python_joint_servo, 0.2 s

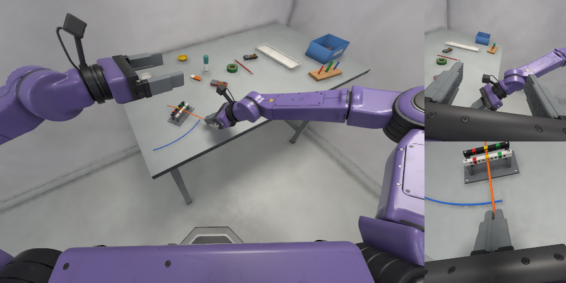R joints 110 34 56 103 95 20 -2, 561 4 41, 36 65 -67, 87 -49 0, 2. L joints 142 77 60 135 108 17 -2, 459 93 325, 55 -82 -13, -83 -56 5, 94. Torso joints 626. Base. Camera 121 -1 530, 56 -1 -83, -2 -100 0
right.servo_j([1.926, 0.593, 0.982, 1.805, 1.657, 0.348, -0.034])
right.gripper.move(0.002)
left.servo_j([2.470, 1.350, 1.040, 2.358, 1.885, 0.289, -0.037])
left.gripper.move(0.094)
torso.move(0.626)
base.move(0.000, 0.000, 0.000)

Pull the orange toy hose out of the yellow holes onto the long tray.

right.servo_j([1.986, 0.732, 0.952, 1.930, 1.657, 0.373, -0.084])
right.gripper.move(0.000)
left.servo_j([2.472, 1.350, 1.039, 2.357, 1.883, 0.290, -0.034])
